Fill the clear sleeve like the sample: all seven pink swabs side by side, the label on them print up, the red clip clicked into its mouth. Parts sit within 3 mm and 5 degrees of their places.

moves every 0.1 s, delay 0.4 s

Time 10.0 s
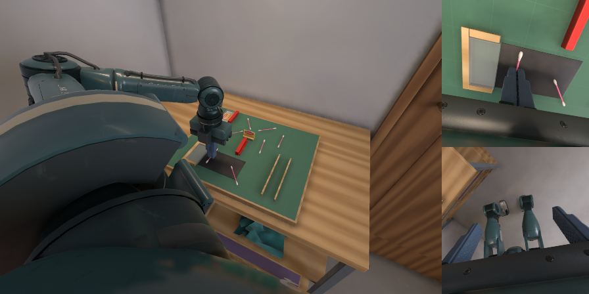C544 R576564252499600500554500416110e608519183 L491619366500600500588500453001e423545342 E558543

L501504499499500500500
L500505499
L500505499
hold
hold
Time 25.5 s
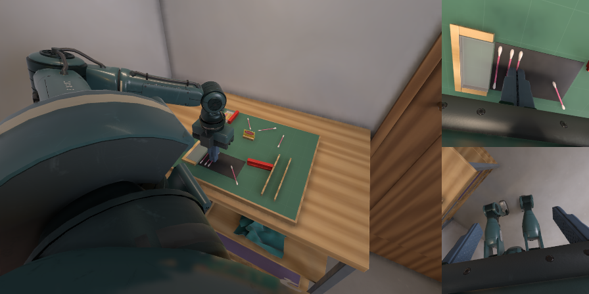C544 R576564252499600500554500416110e608519183 L492621365499600499588500453001e424544343 E558543

L501500500500500500516
hold
hold
hold
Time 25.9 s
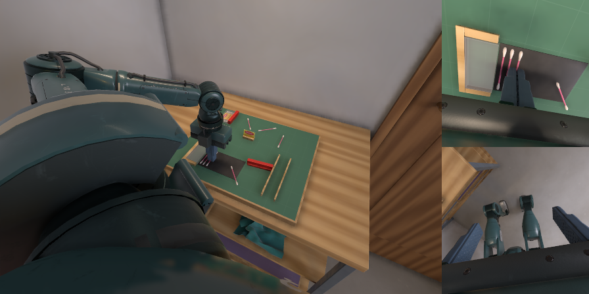C544 R576564252499600500554500416110e608519183 L491621366499600499588500453001e424545343 E558543

L499499500
L499495500
L500489501
L504480505500499500500
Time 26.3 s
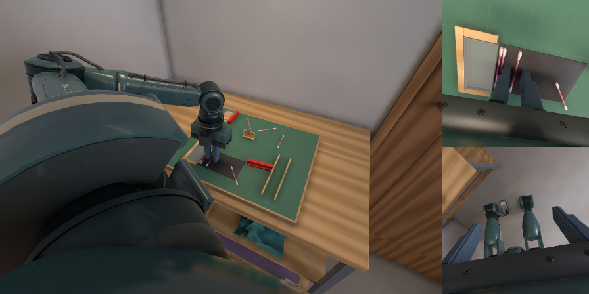C544 R576564252499600500554500416110e608519183 L491621366499600499588500453017e424545343 E558543

L508474511500497500500
L518480523500492500500
L527490535500488500500
L532498542500486500500
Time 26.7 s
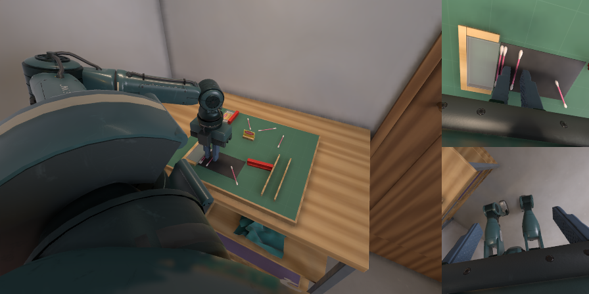C544 R576564252499600500554500416110e608519183 L491619366499600499588500453017e423545342 E558543

L532501543500486500500
L532501543501486500500
L532501543501486500500e548490517
L532501543500486500500e551490515
